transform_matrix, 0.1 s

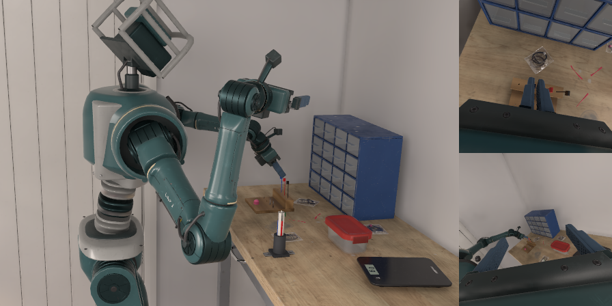R 320 -362 1401, 67 74 -7, 73 -67 -15, 110. L 603 330 999, 61 1 -79, 0 -100 -2, 6. Base. Camera -115 -1514 1576, 26 93 -25, 96 -26 3
right matrix: 0.160 0.726 0.668 0.320 -0.052 -0.670 0.740 -0.362 0.986 -0.153 -0.070 1.401; gripper: 0.110
left matrix: 0.794 -0.001 0.607 0.603 -0.011 -1.000 0.013 0.330 0.607 -0.017 -0.794 0.999; gripper: 0.006
base: 0.000 0.000 0.000

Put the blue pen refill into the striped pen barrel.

right matrix: 0.160 0.726 0.668 0.319 -0.052 -0.670 0.740 -0.362 0.986 -0.153 -0.070 1.401
left matrix: 0.794 -0.001 0.608 0.602 -0.010 -1.000 0.013 0.331 0.608 -0.016 -0.794 1.000; gripper: 0.000
